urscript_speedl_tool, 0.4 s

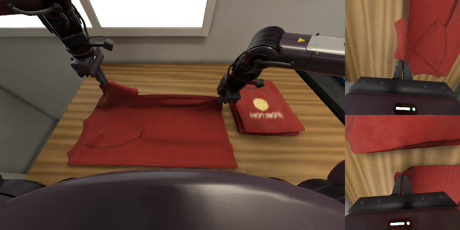R 232 431 358, 0 98 21, 0 21 -98, 5. L -278 322 363, 0 100 5, 0 5 -100, 3. Base. Head 0 57. Camera 499, 0 84 54, 100 0 0

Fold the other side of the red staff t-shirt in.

speedl(in_tool([-0.001, 0.050, -0.009, 0.14, 0.00, 0.00]), a=5) # right
rq_move(255) # right
speedl(in_tool([0.000, 0.157, 0.023, 0.04, 0.00, 0.00]), a=5) # left
rq_move(255) # left
set_base([0.000, 0.000, 0.000])
set_head([0.00, 0.00])
